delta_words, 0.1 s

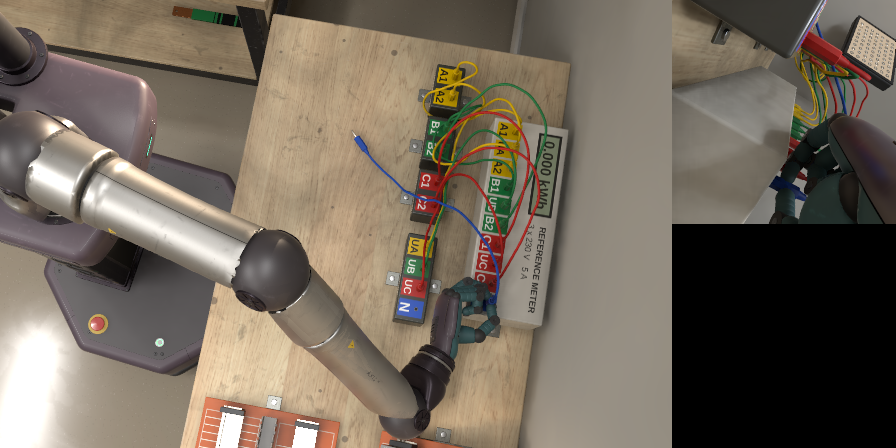R 232 1323 145, 93 19 32, -33 3 94, 0, tips 16 37 105, 18 57 108, 6 45 63, -10 43 56, -22 42 51. Base. Camera 1435, -1 98 20, 100 2 0

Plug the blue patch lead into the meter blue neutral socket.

R up 2 tipaway 0t505524483i506475479m500500500r500500500l500500500 B500500500
